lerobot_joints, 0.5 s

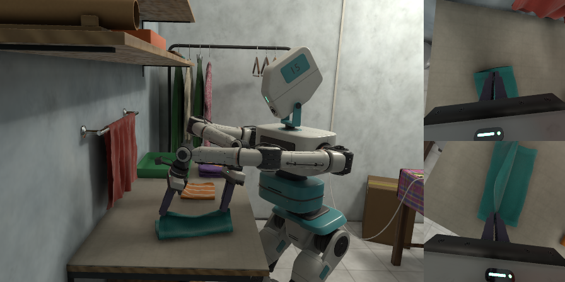R joints 104 20 -98 120 -95 85 113, 384 -40 804, 26 -3 -96, -21 -98 -3, 5. L joints 96 -11 -98 41 -79 68 30, 614 -125 812, 23 -27 -93, -38 -91 17, 5. Torso joints 203. Base. Camera 1151 977 1349, -56 -81 -20, -83 56 3
{"right_j1.pos": 103.9, "right_j2.pos": 20.0, "right_j3.pos": -97.7, "right_j4.pos": 120.1, "right_j5.pos": -94.8, "right_j6.pos": 85.4, "right_j7.pos": 112.8, "right_grip.pos": 4, "left_j1.pos": 96.2, "left_j2.pos": -10.6, "left_j3.pos": -98.3, "left_j4.pos": 40.8, "left_j5.pos": -79.4, "left_j6.pos": 67.7, "left_j7.pos": 29.8, "left_grip.pos": 4, "t1.pos": 203.5, "forward.pos": 0.0, "left.pos": 0.0, "turn_left.pos": 0.0}

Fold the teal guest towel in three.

{"right_j1.pos": 103.0, "right_j2.pos": 26.9, "right_j3.pos": -99.2, "right_j4.pos": 127.1, "right_j5.pos": -97.9, "right_j6.pos": 84.1, "right_j7.pos": 113.9, "right_grip.pos": 5, "left_j1.pos": 94.5, "left_j2.pos": -14.3, "left_j3.pos": -98.5, "left_j4.pos": 39.1, "left_j5.pos": -80.2, "left_j6.pos": 64.9, "left_j7.pos": 32.1, "left_grip.pos": 5, "t1.pos": 203.4, "forward.pos": 0.0, "left.pos": 0.1, "turn_left.pos": 0.0}
